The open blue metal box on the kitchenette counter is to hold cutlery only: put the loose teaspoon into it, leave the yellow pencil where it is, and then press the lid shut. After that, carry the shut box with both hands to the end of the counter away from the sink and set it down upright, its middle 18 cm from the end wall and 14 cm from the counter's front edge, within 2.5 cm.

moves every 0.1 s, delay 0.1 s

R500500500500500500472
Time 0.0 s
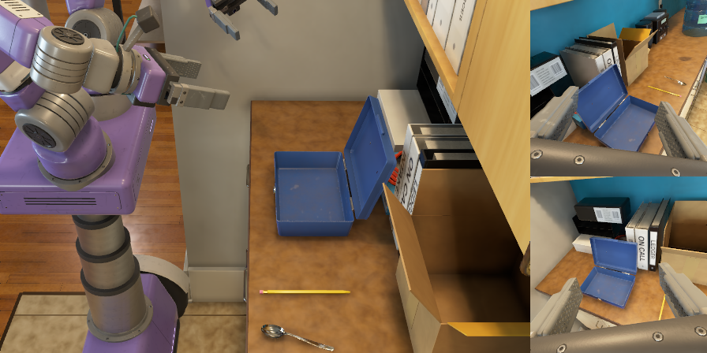C539 R476616451580541544549500413094e368579468 L492636549562528427422532447094e394578601

R501502499
R503506498501501499500
R507516494504504498500
R512529488506507498500
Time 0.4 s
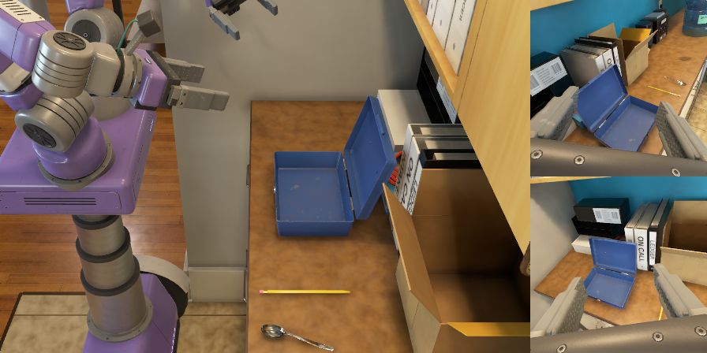C539 R476617451580540544548500412082e369579467 L492636549562528427422532447094e394578601

R517539484507509498500
R520545482507512499500
R520548481506514500500
R520549480505514502500
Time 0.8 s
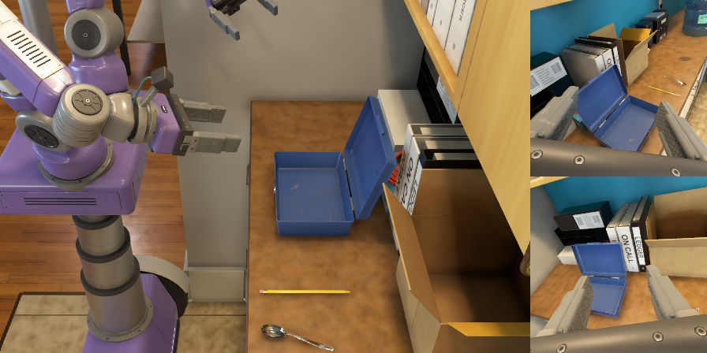C539 R483633444586534537537508407066e377579460 L492636549562528427422532447094e394578601

R520550479504515505500
R520550479503516507500
R518551479501515509500
R518551479500515511500
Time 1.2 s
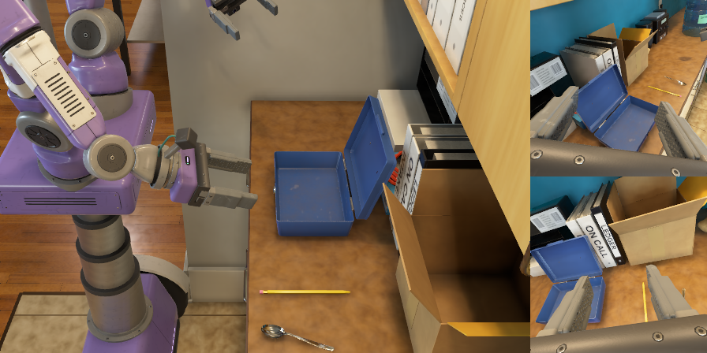C539 R491654436590538520515516402066e394579453 L492636549562528427422532447094e394578601

R517549480500515513500
R517548481499514514500
R516546482498512514500
R515545482498511515500
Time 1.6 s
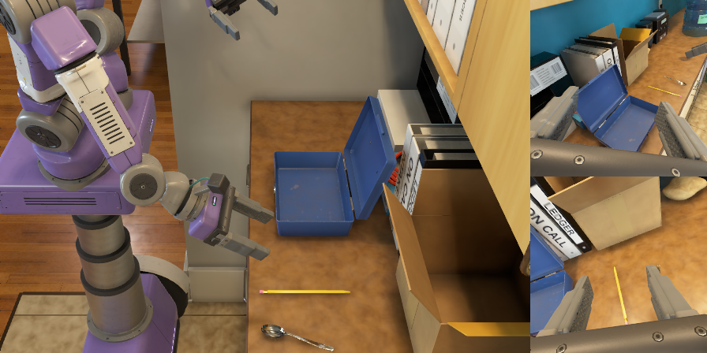C539 R499676427584554501491516402066e414582449 L492636549562528427422532447094e394578601

R514544482498511516500
R514543483497510516500
R513540485497509516500
R511536486497508515500
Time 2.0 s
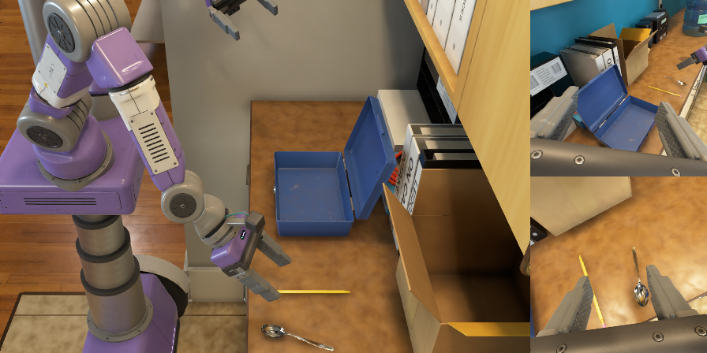C539 R505698419566574486472508404066e432589449 L492636549562528427422532447094e394578601

R508526490498506511500
R505515494498504507500
R502506496
R501501499
